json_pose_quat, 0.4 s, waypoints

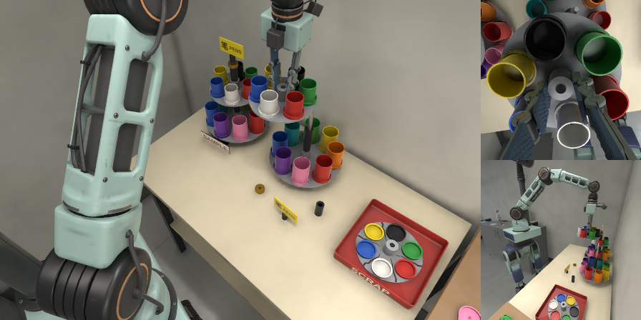R 559 247 365, -1 -1 -100, 27 -96 0, 30. Base. Camera 114 -249 905, 33 53 -78, 81 -58 -6
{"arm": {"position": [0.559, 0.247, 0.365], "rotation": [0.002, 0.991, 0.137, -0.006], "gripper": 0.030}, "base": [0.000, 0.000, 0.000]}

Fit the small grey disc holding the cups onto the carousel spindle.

{"arm": {"position": [0.634, 0.230, 0.373], "rotation": [0.003, 0.983, 0.182, -0.001], "gripper": 0.018}}
